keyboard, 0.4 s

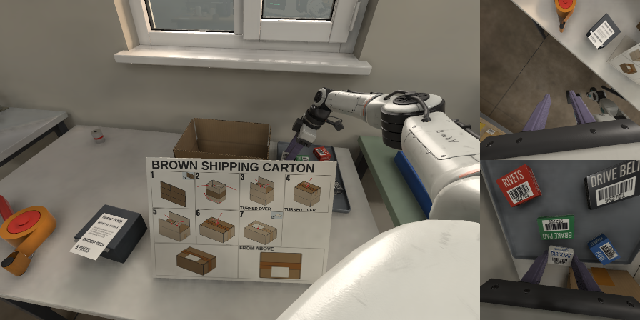R 179 534 647, -32 94 9, -27 0 -96, 57. L -416 242 -4, 0 100 0, 78 0 63, 49. Base. Head -38 40. Camera 579, 0 65 76, 100 0 0

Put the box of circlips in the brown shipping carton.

R> a11 r94 s2 q1 x9
